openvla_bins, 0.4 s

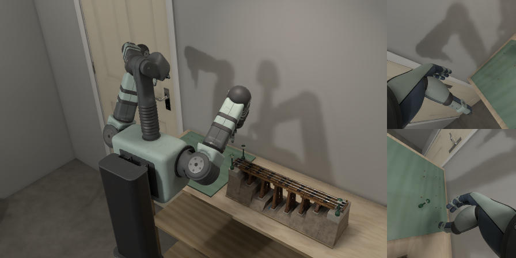R 183 43 1899, 6 85 52, -18 -50 85, 34, tips 12 16 105, 20 62 106, 6 63 106, -9 34 56. L -156 -237 1905, 6 85 52, -60 45 -66, 81, tips 13 10 103, 18 -89 104, 3 -89 105, -11 -90 102. Base. Camera 2092, -6 -85 -52

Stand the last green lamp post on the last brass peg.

96 155 185 128 128 128 108 128 128 128 128 128 128 128 128 128 128 128 128 128 128 128 128 128 128 255 128 128 128 128 128 128 128 128 128 128 128 128 128 128 128
